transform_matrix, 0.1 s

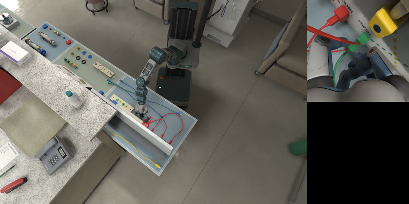R 733 -230 866, 56 3 -82, -29 -93 -23, 29, tips 0 -45 157, -17 0 125, 0 3 148, 23 0 95. Base. Camera 1176 -28 2247, -40 -9 -91, -15 99 -3
matrix: 0.774 -0.286 0.565 0.733 -0.368 -0.929 0.034 -0.230 0.515 -0.234 -0.825 0.866; gripper: 0.029; thumb: 0.000 -0.045 0.157; index: -0.017 0.000 0.125; middle: 0.000 0.003 0.148; ring: 0.023 0.000 0.095
base: 0.000 0.000 0.000

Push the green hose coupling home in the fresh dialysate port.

gripper: 0.019; thumb: 0.000 -0.046 0.157; index: -0.020 0.000 0.121; middle: 0.000 -0.008 0.141; ring: 0.023 0.000 0.099
